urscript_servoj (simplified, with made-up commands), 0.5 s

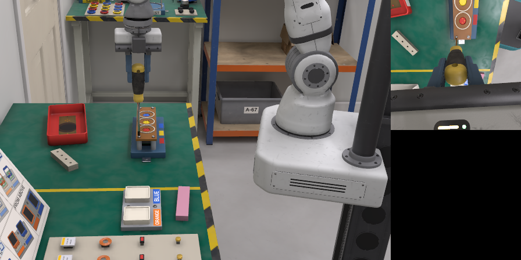R joints -11 12 117 0 51 -98, 484 85 230, 1 0 -100, -94 -33 -1, 31. Torso joints 500. Base. Camera 135 1241 691, 15 -88 -45, -98 -19 4
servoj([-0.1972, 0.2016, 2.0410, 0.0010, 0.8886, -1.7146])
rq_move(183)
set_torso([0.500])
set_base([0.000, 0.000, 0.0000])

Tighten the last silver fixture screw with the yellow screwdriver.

servoj([-0.1958, 0.2112, 2.0492, 0.0022, 0.8717, -1.8302])
rq_move(254)
set_base([0.000, 0.000, 0.0001])
